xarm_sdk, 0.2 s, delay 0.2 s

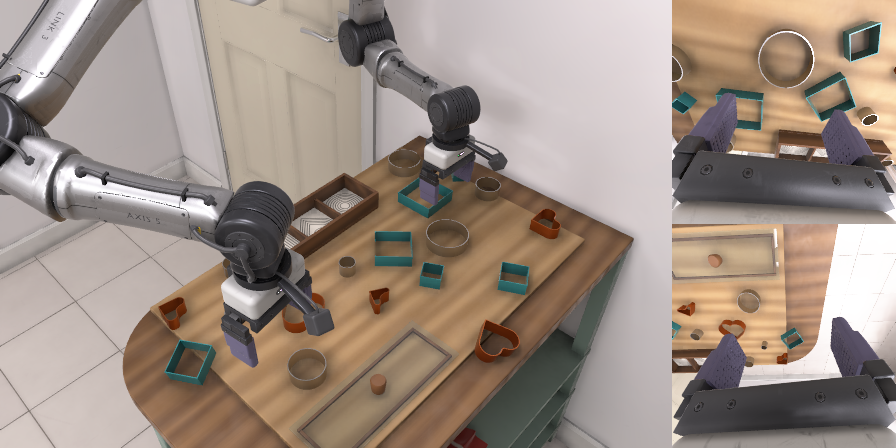R 360 -456 310, 0 0 -100, 0 -100 0, 94. L 316 103 161, 1 0 -100, -17 -98 0, 94. Base. Camera 746 -799 928, -47 59 -66, 80 60 -3
right.set_servo_cartesian([360.2, -455.9, 309.7, -180.0, 0.0, 0.0])
right.set_gripper_position(850)
left.set_servo_cartesian([315.6, 102.7, 161.4, -179.9, -0.5, -10.0])
left.set_gripper_position(850)
base.move(0.0, 0.0, 0.0)

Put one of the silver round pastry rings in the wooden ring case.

right.set_servo_cartesian([358.7, -456.2, 309.4, -180.0, 0.0, 0.0])
left.set_servo_cartesian([314.0, 102.3, 161.0, -180.0, -0.5, -10.0])
base.move(19.5, -3.6, 0.5)
